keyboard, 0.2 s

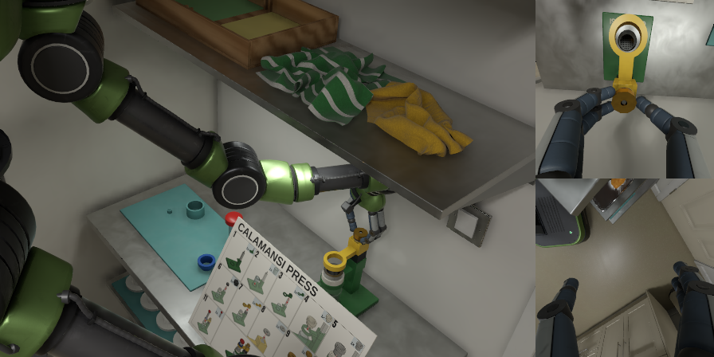R 244 975 394, 0 100 0, 100 0 7, 126, tips 0 -75 146, 12 74 147, -12 74 147. L 256 874 982, 0 100 0, -62 0 79, 27, tips 0 23 146, 12 -21 147, -12 -21 147. Base. Camera 1088, 2 59 80, 100 -4 0

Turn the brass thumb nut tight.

L> e23 x16 thumb 0 -10 -4 index 0 8 -2 middle 0 7 -2
